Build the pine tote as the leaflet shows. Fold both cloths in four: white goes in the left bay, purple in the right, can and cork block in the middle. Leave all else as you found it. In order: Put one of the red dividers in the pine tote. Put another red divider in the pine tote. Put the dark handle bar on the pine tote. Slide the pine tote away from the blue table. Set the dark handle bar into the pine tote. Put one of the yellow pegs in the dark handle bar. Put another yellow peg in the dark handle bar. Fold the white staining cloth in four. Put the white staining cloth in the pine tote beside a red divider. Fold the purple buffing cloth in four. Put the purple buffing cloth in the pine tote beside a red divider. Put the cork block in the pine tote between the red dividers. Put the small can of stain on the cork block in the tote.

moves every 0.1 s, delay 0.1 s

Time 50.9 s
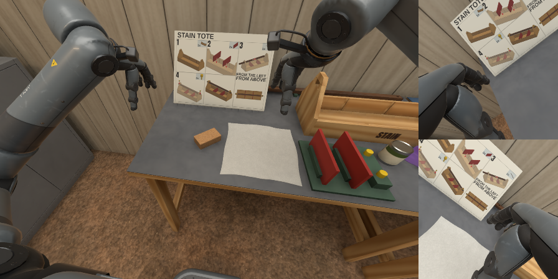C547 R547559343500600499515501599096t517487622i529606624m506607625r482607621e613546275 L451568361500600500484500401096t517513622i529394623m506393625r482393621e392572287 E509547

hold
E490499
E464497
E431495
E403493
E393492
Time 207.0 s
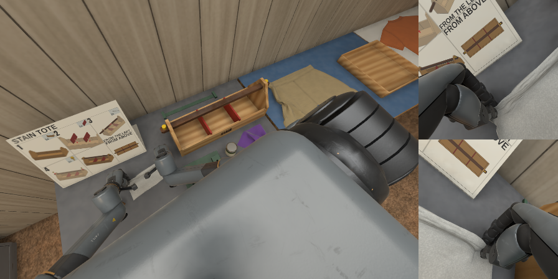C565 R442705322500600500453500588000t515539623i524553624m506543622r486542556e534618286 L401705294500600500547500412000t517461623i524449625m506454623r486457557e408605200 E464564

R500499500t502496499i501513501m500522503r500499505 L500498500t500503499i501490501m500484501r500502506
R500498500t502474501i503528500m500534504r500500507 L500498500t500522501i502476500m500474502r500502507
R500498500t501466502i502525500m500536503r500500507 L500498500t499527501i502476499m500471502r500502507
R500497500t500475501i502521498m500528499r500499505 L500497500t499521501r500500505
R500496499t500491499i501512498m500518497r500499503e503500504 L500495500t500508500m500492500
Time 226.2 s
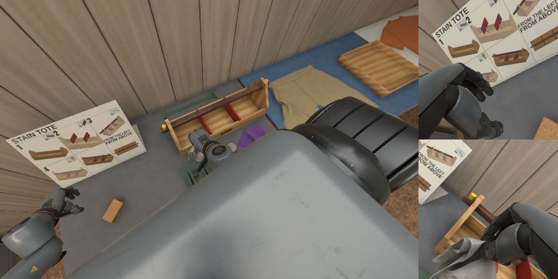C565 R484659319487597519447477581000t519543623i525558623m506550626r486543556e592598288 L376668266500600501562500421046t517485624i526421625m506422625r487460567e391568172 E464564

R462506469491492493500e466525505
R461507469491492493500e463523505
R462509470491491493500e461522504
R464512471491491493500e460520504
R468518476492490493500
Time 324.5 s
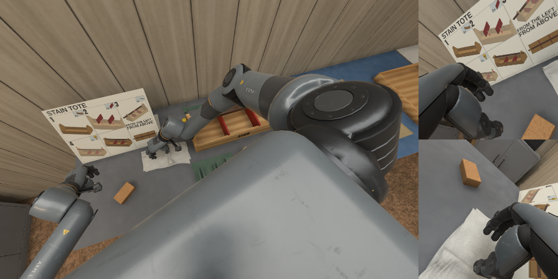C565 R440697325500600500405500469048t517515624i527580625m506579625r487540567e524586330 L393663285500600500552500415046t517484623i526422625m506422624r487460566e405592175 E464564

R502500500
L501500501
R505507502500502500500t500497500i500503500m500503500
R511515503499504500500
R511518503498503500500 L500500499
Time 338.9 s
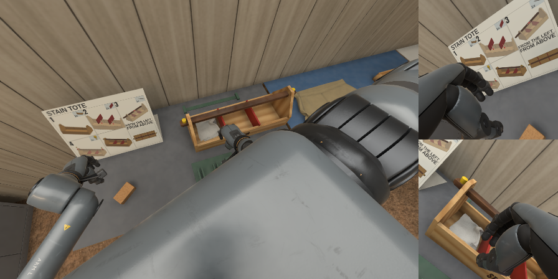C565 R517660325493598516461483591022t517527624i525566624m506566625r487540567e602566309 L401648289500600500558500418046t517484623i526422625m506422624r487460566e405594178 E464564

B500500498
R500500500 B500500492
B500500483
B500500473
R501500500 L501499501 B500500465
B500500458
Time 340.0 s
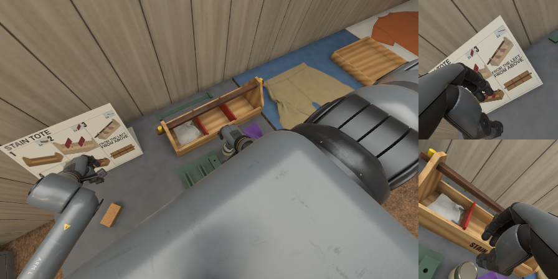C565 R517660325493598516461482591022t517527624i525566624m506566625r487540567e604566307 L402648289500600500558500418046t517484623i526422625m506422624r487460566e403594181 E464564

B500500423
R501500500 B500500420
B500500418
B500500417
B500500416
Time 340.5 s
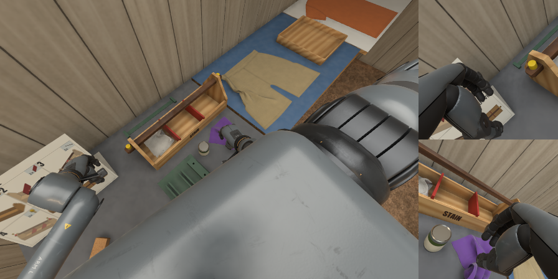C565 R517660325493598516461482591022t517527624i525566624m506566625r487540567e605565306 L402648289500600500558500418046t517484623i526422625m506422624r487460566e403594182 E464564

B500500417
B500500418
B500500421
B500500424
B500500428
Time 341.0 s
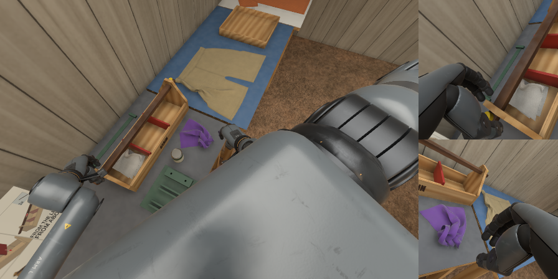C565 R517660325493598516461482591022t517527624i525566624m506566625r487540567e604565306 L402648289500600500558500418046t517484623i526422625m506422624r487460566e403594181 E464564

B500500433
B500500439
L499500499 B500500446
B500500452
R499500500 B500500460
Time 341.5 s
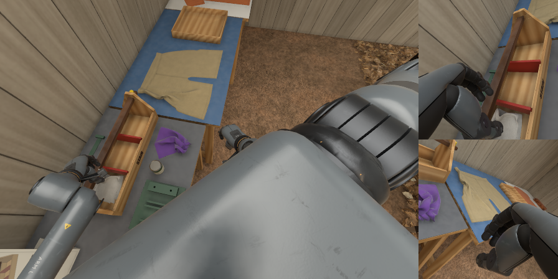C565 R517660325493598516462482591022t517527624i525566624m506566625r487540567e603565307 L401648289500600500558500418046t517484623i526422625m506422624r487460566e404594180 E464564

B500500468
L500500499 B500500476
B500500484
R499499499 L499500499
hold
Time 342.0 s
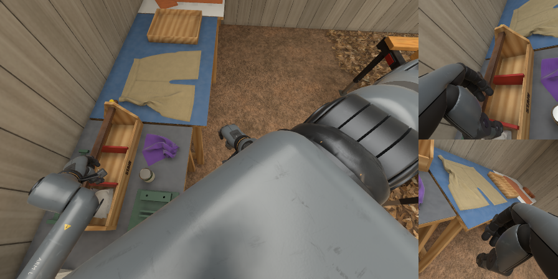C565 R517660325493598516462482591022t517527624i525566624m506566625r487540567e602566309 L402648289500600500558500418046t517484623i526422625m506422624r487460566e404594178 E464564

R499500500
hold
hold
hold
hold
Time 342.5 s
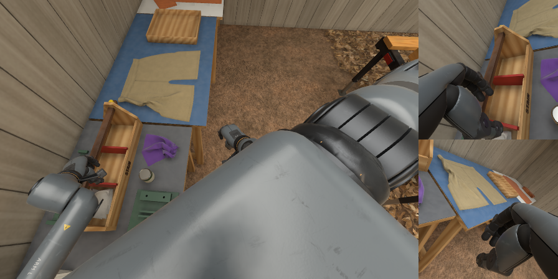C565 R517660325493598516462482591022t517527624i525566624m506566625r487540567e602566309 L401648289500600500558500418046t517484623i526422625m506422624r487460566e404594178 E464564

R500504500e500504500 L500504500e500504500
R500511500e500511500 L500511500e500511500
R500519500e500519500 L500519500e500518500
R500524500e500524499 L500524500e501522500
R500525500e500525499 L500525500e501523500
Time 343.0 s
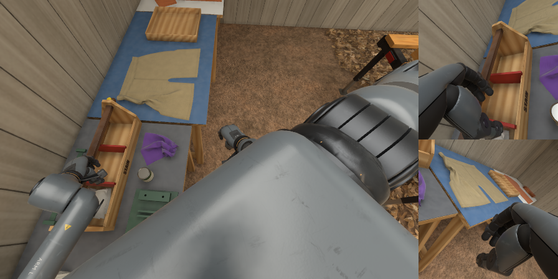C565 R517661325493598516462482591022t517527624i525566624m506566625r487540567e602567309 L401649289500600500558500418046t517484623i526422625m506422624r487460566e405594178 E464564

R500524500e500523500 L500524500e501523500
R500520500e500520501 L500520500e500521500
R500512500e501514501 L500513500e498517500
hold
hold
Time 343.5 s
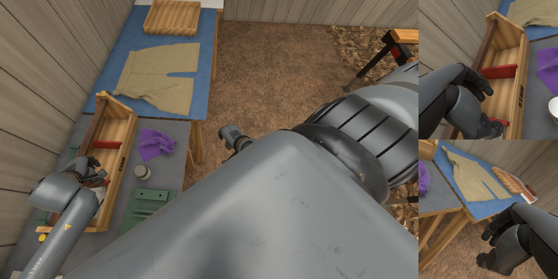C565 R517660325493598516462482591022t517527624i525566624m506566625r487540567e602565309 L401648289500600500558500418046t517484623i526422625m506422624r487460566e404594178 E464564

hold
hold
hold
R500501500
R499502503500500499500
R498504508501499497500
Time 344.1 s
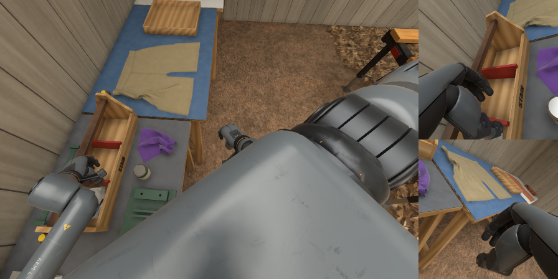C565 R517661326494598516461483591022t517527624i525566624m506566625r487540567e602566309 L401648289500600500558500418046t517484623i526422625m506422624r487460566e404594178 E464564

R496507515502498495500
R495510523502497493500
R492512530503497491500e491517503
R490514535503496489500e489521502
R488514539502495488500e485522505
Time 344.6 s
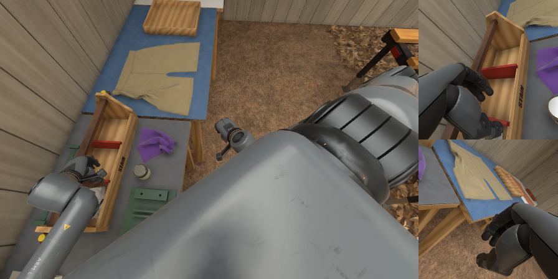C565 R514666339507598521454485587022t517527624i525566624m506566625r487540567e598574311 L401648289500600500558500418046t517484623i526422625m506422624r487460566e404594178 E464564

R484512544501495487500e481523507
R481511547499495487500e477525508
R477510547497494487500e473525509
R474507546496492488500e469525509
R470504544494491489500e466524510
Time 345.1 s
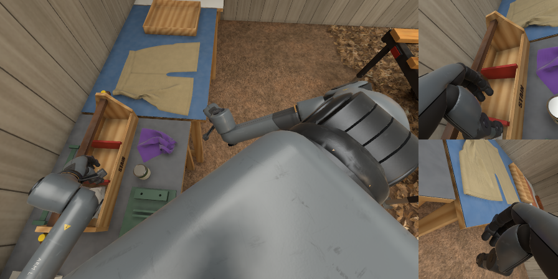C565 R503672364527594520442499581022t517527624i525566624m506566625r487540567e584587315 L401648289500600500558500418046t517484623i526422625m506422624r487460566e404594178 E464564

R466503540492490492500e463522510
R462501535491488495500e460519509
R459499529490487497500e458516508
R455497522489485499500e457513508
R452495515489483502500e457510507
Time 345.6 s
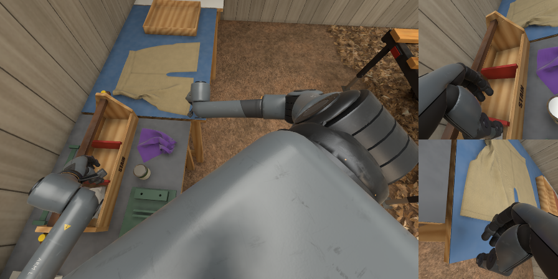C565 R482672382531594511425517564022t517527624i525566624m506566625r487540567e562596321 L401648289500600500558500418046t517484623i526422625m506422624r487460566e404594178 E464564

R451494510490483505500e458507505
R451494504491483507500e460504503
R451493499492483509500e462502502
R452491495494484510500e465500501
R456491493495485510500e468499500
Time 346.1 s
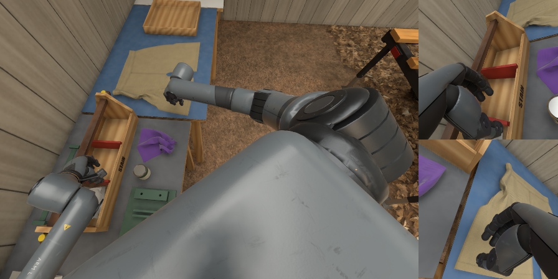C565 R455668384516599504407514535022t517527624i525566624m506566625r487540567e540598323 L401648289500600500558500418046t517484623i526422625m506422624r487460566e404594178 E464564

R461491492496487509500e472498499
R466492491497489508500e477498499
R472493491498491507500e482498499
R480495493498494506500e487498499
R488497496499496504500
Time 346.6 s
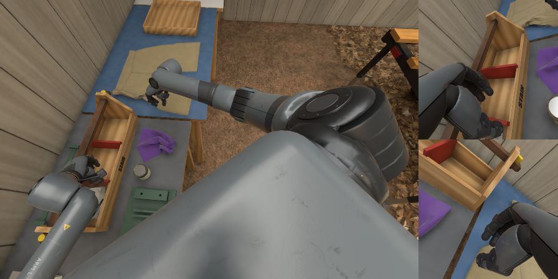C565 R437664379502600500401502517022t517527624i525566624m506566625r487540567e528597323 L402648289500600500558500418046t517484623i526422625m506422624r487460566e405594178 E464564

R494498498
hold
hold
L501501501500499500500i500501500
Rt500494500i501506501m500506500 L504505507500492500500t500495500i500505500m500505500
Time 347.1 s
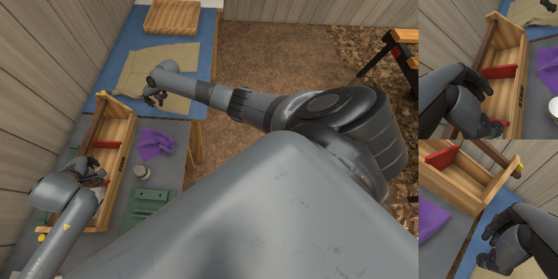C565 R435664379500600500401500515022t517527624i525566624m506566625r487540567e527597323 L402648289500600500558500419046t517484623i526422625m506422624r487460566e405594178 E464564

L508510514500485500500
Ri500504500 L511513517500483500500t500495500i500505500m500505500
R501500501 L512513518500482500500t500496500m500501500
L512513518500482500500t501485497i499508498m500506498r500500498
L512512517500482500500t500498500i500502500m500501500r500500501
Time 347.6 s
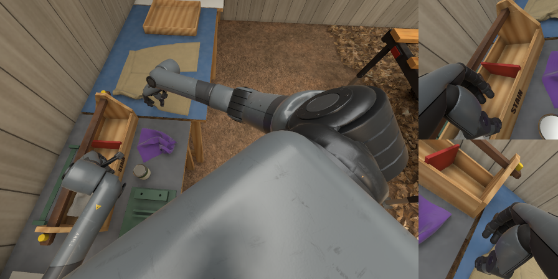C565 R436664379500600500401500515034t517522624i526572625m506572625r487540567e527597322 L407654298500600500580500440030t517475623i526430624m506428624r487460566e414608192 E464564

L512513517500482500500t500503501i500498501r500500501
L511513517500482500500
L512513518500482501500i500498500
L512513518500482501500e518508532
L511512518500482500500e517505532
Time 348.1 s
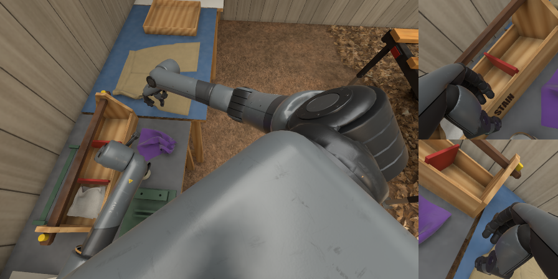C565 R436664379500600500401500515034t517522624i526572625m506572625r487540567e527597322 L414661307500600500596500471033t517478624i526428625m506428624r487460567e426615209 E464564

L511513517500482500500
L511513517500482500500
L512513517501483500500
L512513518501483500500
L511513518500482500500
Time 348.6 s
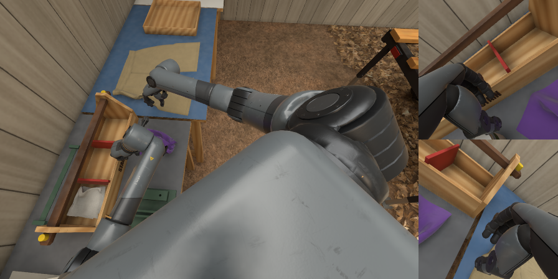C565 R436664379500600500401500515034t517522624i526572625m506572625r487540567e527597323 L420669316500600500600500504033t517478624i526428625m506428624r487460567e437615227 E464564

L511515518500482500500
L511518516500484500500e512487535
L509526511500489500500e502487528
L504531505500494500500e497489520
L500521501
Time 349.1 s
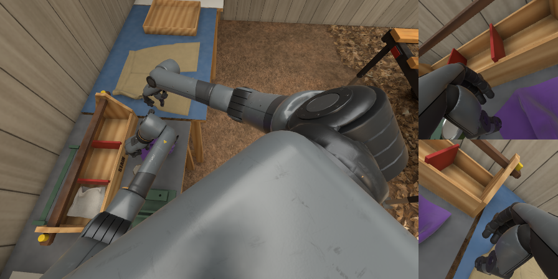C565 R436664379500600500401500515034t517522624i526572625m506572625r487540567e527597322 L425681323499600499596501528033t517478624i526428625m506428624r487460567e442609243 E464564

L499507500501499499500
hold
hold
L506510499498498500500e504495509
L511520497497495501500e509490517
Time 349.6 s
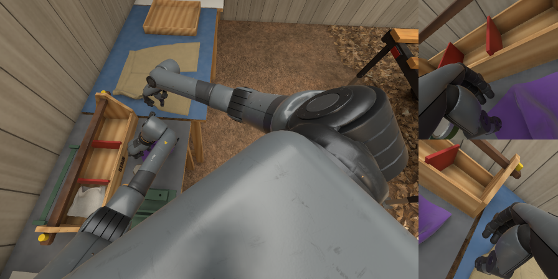C565 R436664379500600500401500515034t517522624i526572625m506572625r487540567e527597323 L426684323500600499595500530033t517478624i526428625m506428624r487460567e443608246 E464564

L509519498498495501500e509491516
L504514499e507493511
L502511500e505495508
L500510499e504495507
L500506499e502498504
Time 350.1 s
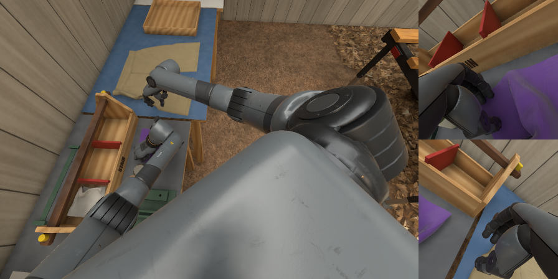C565 R436664379500600500401500515034t517522624i526572625m506572625r487540567e527597323 L429691323499600498594502534032t516477624i526428625m506428624r487460567e446604252 E464564

Lt501502500e502500502
hold
hold
L500506498499500500500t501498500i500503500m500502500
Lt501496500i500505500m500504500
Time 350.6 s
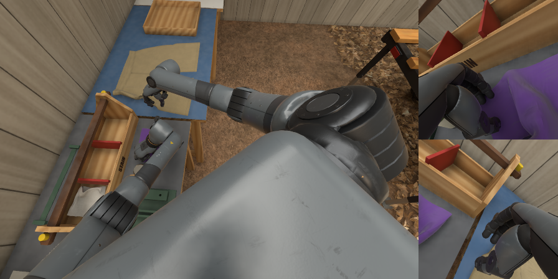C565 R435664379500600500401500515034t517522624i526572625m506572625r487540567e527597323 L428691323499600498594501535032t516477623i526428625m506429624r487460567e446604252 E464564

Lm500504500
L499506498i499506500m500504500
Lt501496500i499505500m500504500
Li499506500m500504500
Lt501496500i499506499m500504500
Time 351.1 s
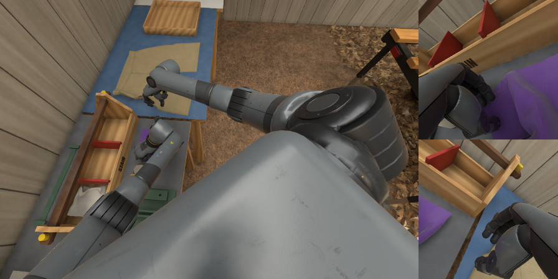C565 R435664379500600500401500515034t517522624i526572625m506572625r487540567e527597323 L428691323499600498594502535024t516475623i525435625m506435624r487460567e446604252 E464564

Lt501495500i499506499m500504500
Li499506500m500504500
Lt501500500m500504500
Li500504500m500504500
Li499506500m500504500
